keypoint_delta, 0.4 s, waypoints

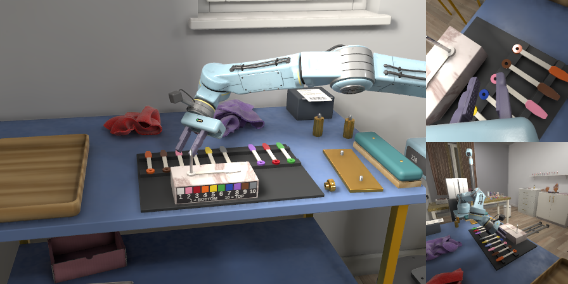R -70 476 1036, -42 66 -62, -82 0 57, 29. Camera 547, 0 41 91, 100 -1 0

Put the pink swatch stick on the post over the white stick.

R493510509514501496510500490
